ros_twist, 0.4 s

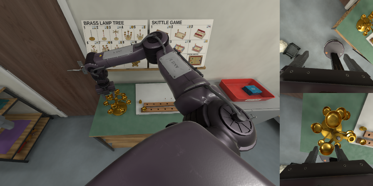R 561 -130 230, 0 0 -100, -32 -95 0, 52. L 416 233 502, 0 0 -100, 0 -100 0, 110. Base. Head -39 50. Camera 117 -47 753, 50 -40 -77, -62 -78 0

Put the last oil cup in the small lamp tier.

right_twist: {linear: {x: -0.010, y: -0.015, z: 0.080}, angular: {x: -0.01, y: -0.01, z: 0.00}}
right_gripper: {position: 0.052}
left_twist: {linear: {x: 0.000, y: 0.000, z: 0.000}, angular: {x: 0.00, y: 0.00, z: 0.00}}
left_gripper: {position: 0.110}
cmd_vel: {linear: {x: 0.000, y: 0.000}, angular: {z: 0.000}}
head: {pan: 0.00, tilt: 0.00}
